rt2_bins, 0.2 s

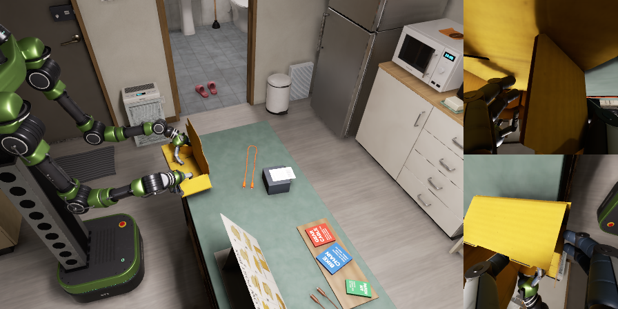R 602 -198 911, 29 45 -84, -91 -15 -39, 64, tips 0 -39 145, 12 43 147, -12 43 147. L 654 6 865, 23 -74 -63, 96 29 0, 75, tips 0 48 145, 12 -47 145, -12 -41 146. Base. Camera 598 -1238 2064, 17 70 -69, 97 -25 -2

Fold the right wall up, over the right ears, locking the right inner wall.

0 127 130 128 129 122 134 119 128 126 128 128 129 128 128 130 128 128 128 128 128 128 128 134 128 127 128 128 128 128 128 128 128 128 128 128
